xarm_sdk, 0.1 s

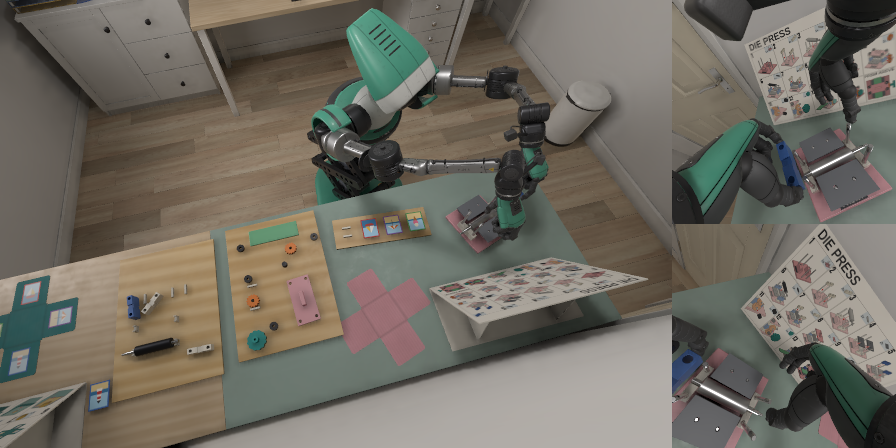R 702 -58 161, -21 0 -98, 97 -12 -21, 61, tips 15 9 124, 24 85 125, 6 85 125, -10 41 66, -21 39 59. L 659 73 162, -3 -24 -97, -100 9 0, 44, tips 15 -6 125, 15 -85 125, 6 -45 62, -10 -43 56, -22 -42 51. Base. Camera 757 -658 1021, -36 24 -90, 61 79 -4
right.set_servo_cartesian([701.7, -57.6, 160.6, -167.7, 1.7, 83.3])
right.set_gripper_position(544)
right.move_thumb(14.8, 8.6, 124.3)
right.move_index(24.0, 85.2, 125.5)
right.move_middle(6.2, 84.8, 125.1)
right.move_ring(-10.0, 40.6, 66.3)
right.move_little(-21.3, 39.4, 59.4)
left.set_servo_cartesian([658.6, 73.2, 161.8, 179.8, -13.9, -95.4])
left.set_gripper_position(388)
left.move_thumb(15.4, -6.1, 124.6)
left.move_index(15.3, -84.6, 125.4)
left.move_middle(6.2, -45.2, 62.4)
left.move_ring(-10.0, -42.9, 55.9)
left.move_little(-22.0, -42.1, 51.0)
base.move(0.0, 0.0, 0.0)

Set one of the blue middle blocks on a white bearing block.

right.set_servo_cartesian([700.7, -59.7, 162.2, -167.2, 1.9, 83.3])
right.move_index(23.9, 85.4, 125.5)
right.move_middle(6.2, 84.6, 125.1)
right.move_ring(-10.0, 40.7, 66.0)
right.move_little(-21.0, 39.5, 59.6)
left.set_servo_cartesian([663.2, 66.0, 160.3, 180.0, -14.0, -95.4])
left.set_gripper_position(256)
left.move_thumb(16.9, -37.0, 120.7)
left.move_index(17.2, -54.6, 120.5)
left.move_middle(6.2, -44.5, 63.1)
left.move_ring(-10.1, -43.1, 55.7)
left.move_little(-21.6, -42.2, 51.1)
